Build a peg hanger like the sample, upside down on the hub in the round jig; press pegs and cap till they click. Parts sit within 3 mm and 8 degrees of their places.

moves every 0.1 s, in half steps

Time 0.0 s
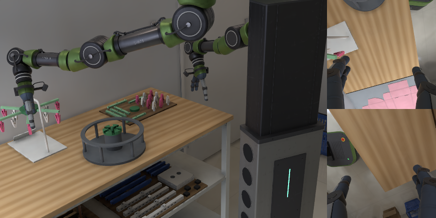C524 R534697734500600500467500594126t500425646i512574647m488574647e575612683 L357666614500600500533500406126t500575645i512426647m488426647e433599604

R507496495t500501500i500499500m500499500 L508496497
R515504510506510503500t500509500i500491500m500491500 L503492514503500506500
R529514531516528506500t500512500i500488500m500488500 L492490541508500517500
R546522549523546508500t500511499i500489499m500489499 L487484575515500530500
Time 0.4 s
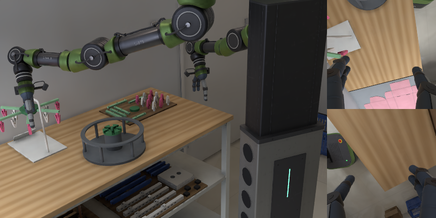C524 R536698737499600504474496597111t500435646i512563647m488563647e577615682 L355665618496600502533504406126t500575645i512426647m488426647e434601605

R559524558529558509500t500510499i500490499m500490499 L486474603520500540500
R569520555529564511500t500511500i500489500m500489500 L490464620526498547500
R576514548529568513500t500512500i500488500m500488500 L498456628529498549500
R583506536527570515500t500512500i500488500m500488500 L512450628532498547500
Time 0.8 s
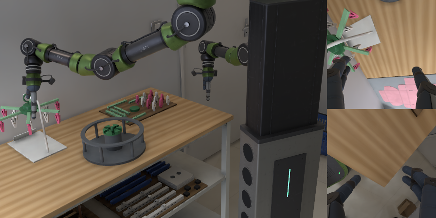C524 R545701745498598518504482598087t500447646i512552647m488552647e588630677 L353661634475596513531521407126t500575645i512426647m488426647e441612609

R586498526525570516500t500512500i500488500m500488500 L526448625534500545500
R589488513523570516500t500512500i500488500m500488500 L547454621534502541500
R590482501520570518500t500512500i500488500m500488500 L565466617535502536500
R594472487518568522500t500512500i500488500m500488500 L584482609533504529500
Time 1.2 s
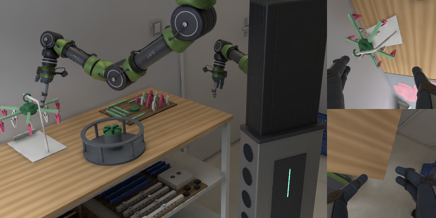C524 R560700749499595532547472584055t500464646i512535647m488535647e600644667 L359653656452582531523546414126t500575645i512426647m488426647e452625613

R595466475516568524500t500512500i500488500m500488500 L599496600532504523500
R594456461514568525500t500512500i500488500m500488500 L610510589529506517500
R592448447511568527500t500512500i500488500m500488500 L617522580525506512500
R589438432509568531500t500505499i500497499m500497499 L622530570524506506500
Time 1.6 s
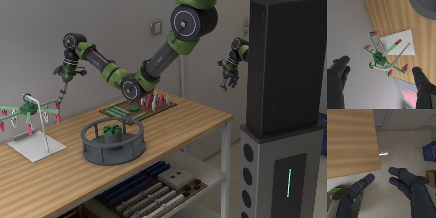C524 R574693743500592539577475558026t500478646i512521647m488521647e611654652 L375655671446571544515560421126t500575645i512426647m488426647e466638614

R584432422509566533500t500513496i500490497m500490497 L627536561522506504500
R574430417507560533500t500503499i500497499m500497499 L630542553520506500500
R564432420505552531500t500509497i500492498m500492498 L630546543516508498500
R544446436504538522500t500496502i500501502m500501502 L631550535515508495500
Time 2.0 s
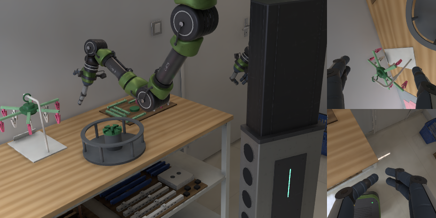C524 R586682731497590543595489530012t500486643i512515645m488515645e619661635 L395661680447566553513568428126t500575645i512426647m488426647e479648611

R526466460t500502500i500499500m500499500 L632552527513508495500
R512484481501510506500t500496502i500503501m500503501 L633554521513508493500
Rt500497502i500502501m500502501 L633554515511508493500
L634554507509508491500
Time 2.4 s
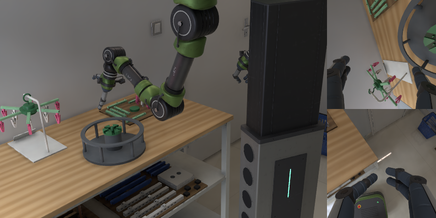C524 R588679728496590544597493523018t500482645i512518646m488518646e620662629 L416670684451564559512572432126t500575645i512426647m488426647e493655605

R502500498 L635554499507506489500
Rt500499500 L634554491507506489500
L632554483505506486500
L633552477505508486500
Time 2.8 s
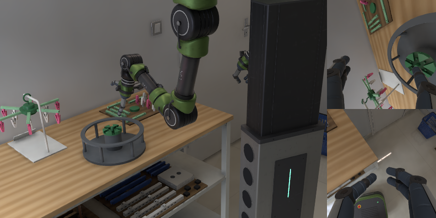C524 R588679728496590544597493523020t500481646i512518647m488518647e620662629 L437679683457565563514574434126t500575645i512426647m488426647e505661596

L631550471503508486500
L632546465503508486500
L631542458503506486500
L629538450503506486500
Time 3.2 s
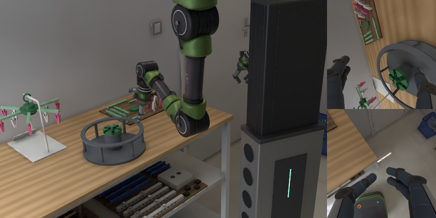C524 R588679728496590544597493523020t500481646i512518647m488518647e620662629 L458686678464567565517574435126t500575645i512426647m488426647e515663583

L628534444501506486500
L625530436501506486500
L623524430500506484500
L613520429499506486500
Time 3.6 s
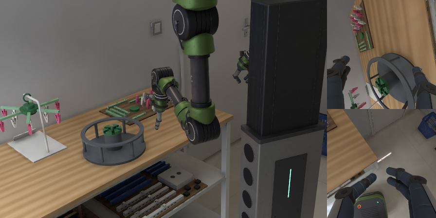C524 R588679728496590544597493523020t500481646i512518647m488518647e620662629 L475691669470568566520573434126t500575645i512426647m488426647e523663568

L599514431499506486500
L573510447499504490500
L543504466
hold
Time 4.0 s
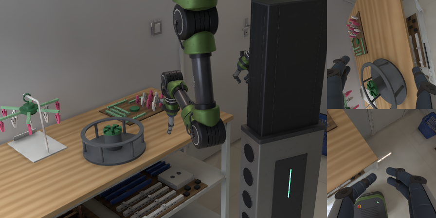C524 R588679728496590544597493523020t500481646i512518647m488518647e620662629 L489693660476570567523571434126t500575645i512426647m488426647e526661556

hold
hold
R500498498
hold
hold
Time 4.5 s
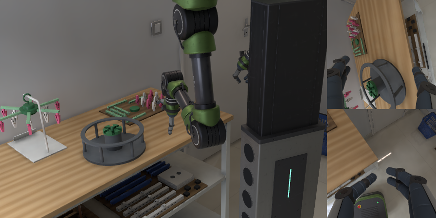C524 R588679728496590544597493523020t500481646i512518647m488518647e620662629 L489693660476571567524571433126t500575645i512426647m488426647e526661555

hold
R500498496 L500498496
hold
hold
R502498496
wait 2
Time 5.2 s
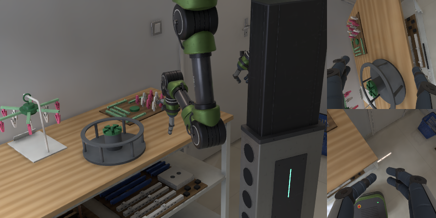C524 R588679727496590544597493523020t500481646i512518647m488518647e620662629 L489693660476571567524571433126t500575645i512426647m488426647e526661555

hold
hold
B500499504
B501497510
B502496517
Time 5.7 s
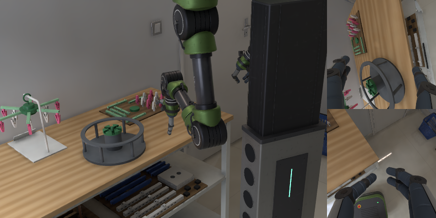C524 R586679728495590544597493525020t500481646i512518647m488518647e620662629 L488693658475571566525571434126t500575645i512426647m488426647e527661555

B503494523
B504492529
B504491535
B505490542
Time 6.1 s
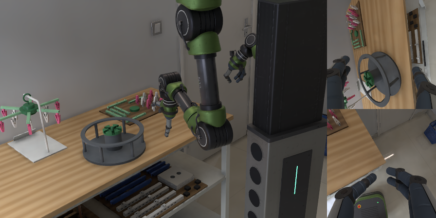C524 R574679731491590543594493534020t500481646i512518647m488518647e618662635 L484693653469571564531571436126t500575645i512426647m488426647e531661553

B506488548
B507486553
B507485558
B508484564
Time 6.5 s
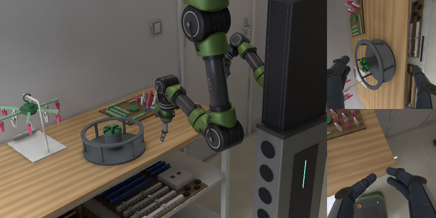C524 R554679733485590542587493548020t500481646i512518647m488518647e613662645 L477693642459571558540571442126t500575645i512426647m488426647e539661551

B509483568
B509481572
B509481575
B510480579
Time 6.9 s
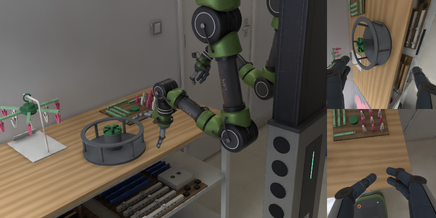C524 R527679731476590537575493566020t500481646i512518647m488518647e603662657 L472693625448571548552571452126t500575645i512426647m488426647e551661550

B511479582
B511479584
B511479585
B512478587
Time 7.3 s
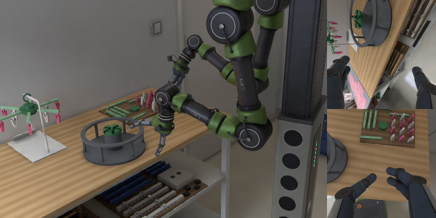C524 R497679722468590530557493582020t500481646i512518647m488518647e589662669 L469693606438571534562571466126t500575645i512426647m488426647e565661552

B512477588
B512478588
B511478587
B511478587
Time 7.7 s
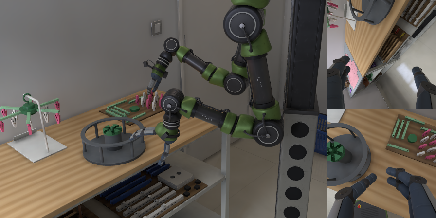C524 R469679705461590521534493594020t500481646i512518647m488518647e572662677 L472693585431571516569571483126t500575645i512426647m488426647e578661558

B511479586
R502498498 B511479584
B511479581
B510480578
